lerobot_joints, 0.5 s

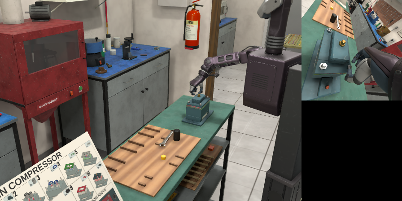R joints 80 44 -100 66 126 -53 -70, 561 -199 117, 0 -1 -100, 26 96 -1, 11, tips 15 23 91, 14 56 92, 5 37 63, -8 34 56, -18 33 50. Torso joints 775. Base. Camera -451 1106 775, 67 -63 -39, -68 -73 0
{"j1.pos": 79.7, "j2.pos": 44.5, "j3.pos": -99.6, "j4.pos": 65.7, "j5.pos": 126.2, "j6.pos": -53.3, "j7.pos": -70.2, "grip.pos": 14, "thumb_x.pos": 14.6, "thumb_y.pos": 22.7, "thumb_z.pos": 90.5, "index_x.pos": 14.4, "index_y.pos": 56.3, "index_z.pos": 91.5, "middle_x.pos": 5.2, "middle_y.pos": 36.6, "middle_z.pos": 62.8, "ring_x.pos": -8.1, "ring_y.pos": 33.8, "ring_z.pos": 55.9, "little_x.pos": -17.8, "little_y.pos": 32.8, "little_z.pos": 50.2, "t1.pos": 775.4, "forward.pos": 0.0, "left.pos": 0.0, "turn_left.pos": 0.0}

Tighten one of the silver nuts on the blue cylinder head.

{"j1.pos": 78.7, "j2.pos": 43.9, "j3.pos": -99.2, "j4.pos": 64.7, "j5.pos": 126.3, "j6.pos": -53.3, "j7.pos": -71.2, "grip.pos": 8, "thumb_x.pos": 14.6, "thumb_y.pos": 27.7, "thumb_z.pos": 90.5, "index_x.pos": 14.4, "index_y.pos": 51.3, "index_z.pos": 91.5, "middle_x.pos": 5.4, "middle_y.pos": 37.0, "middle_z.pos": 63.2, "ring_x.pos": -8.1, "ring_y.pos": 33.4, "ring_z.pos": 55.0, "little_x.pos": -17.3, "little_y.pos": 32.7, "little_z.pos": 49.9, "t1.pos": 775.4, "forward.pos": -0.1, "left.pos": 0.1, "turn_left.pos": 0.0}
